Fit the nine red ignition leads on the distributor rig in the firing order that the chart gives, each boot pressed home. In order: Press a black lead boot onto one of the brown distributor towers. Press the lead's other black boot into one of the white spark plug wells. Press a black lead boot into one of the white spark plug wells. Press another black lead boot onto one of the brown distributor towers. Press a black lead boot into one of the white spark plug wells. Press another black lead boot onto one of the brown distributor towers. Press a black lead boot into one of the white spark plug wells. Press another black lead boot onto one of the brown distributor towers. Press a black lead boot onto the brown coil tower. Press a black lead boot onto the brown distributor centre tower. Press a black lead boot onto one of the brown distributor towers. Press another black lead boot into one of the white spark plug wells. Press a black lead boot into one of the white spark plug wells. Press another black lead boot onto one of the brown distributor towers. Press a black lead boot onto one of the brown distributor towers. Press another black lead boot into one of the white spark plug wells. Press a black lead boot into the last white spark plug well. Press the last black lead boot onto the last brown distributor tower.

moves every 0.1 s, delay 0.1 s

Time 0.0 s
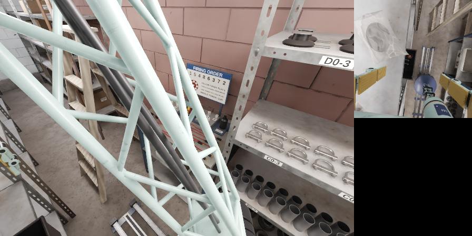C537 R363601299500600500565500576176e462453285 E451537

hold
B501500498
B504500492
B508500484
B512500476
B517501468
B521501460
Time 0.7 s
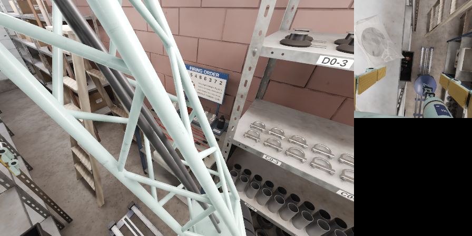C537 R363601299500600500565500576176e462453285 E451537

B525502452
B529503446
B534504440
B538507434
B540510429
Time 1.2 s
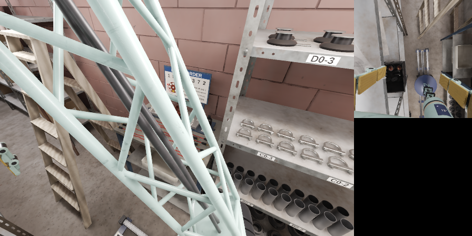C537 R363601299500600500565500576176e462453285 E451537

B543512425
B546515420
B547519417
B547523416
B547526415
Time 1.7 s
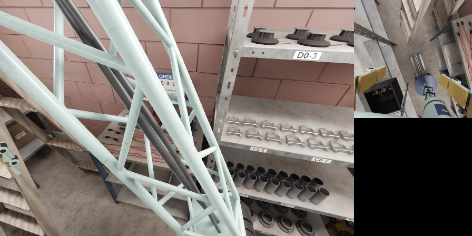C537 R363601299500600499565501576176e460453288 E451537

B547529413
B545532413
B541534414
B538536415
B534537418
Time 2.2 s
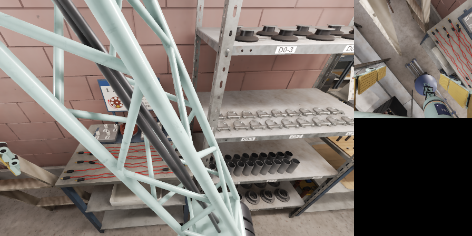C537 R363601299500600498565501576176e462454285 E451537

B530537422
B526536426
B523534430
B519532435
B514529442
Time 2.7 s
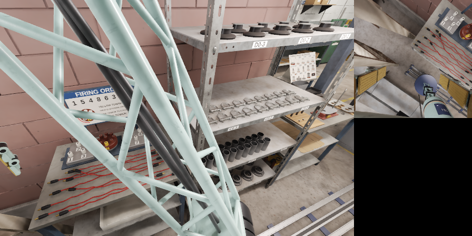C537 R363601299500600499565501576176e462454285 E451537

B511526448
B509522455
B507519462
B505515470
B504511478
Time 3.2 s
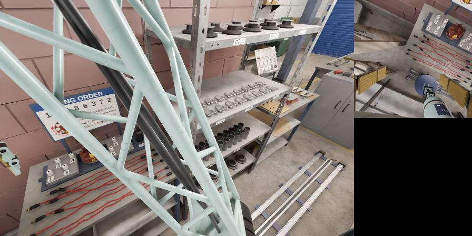C537 R363601299500600499565501576176e462453285 E451537

B502507486
hold
hold
hold
hold
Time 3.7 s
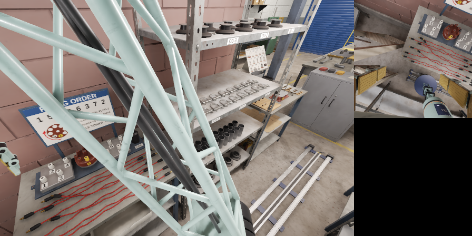C537 R363601299500600500565500576176e462453285 E451537

hold
R502500506500501500494
R504500513500501500474
R509500526500502500500
R513500537500504500460
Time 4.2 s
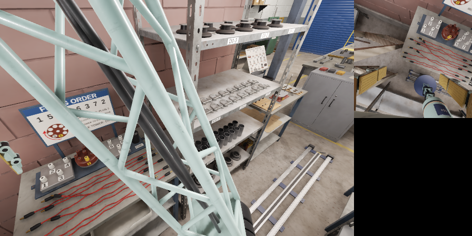C537 R364601301500600500566500575169e463453286 E451537

R518500546500505500471
R521500549500505500461
R522500549501506500500
R524499549502506499463
R525499548502505499500
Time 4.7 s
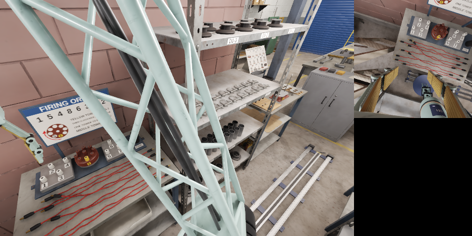C537 R372601321499600498571502570107e468452295 E451537

R527500547502505499462
R528500545502505499500
R529500543502506499469
R529500540502505499500
R527500536502505499482
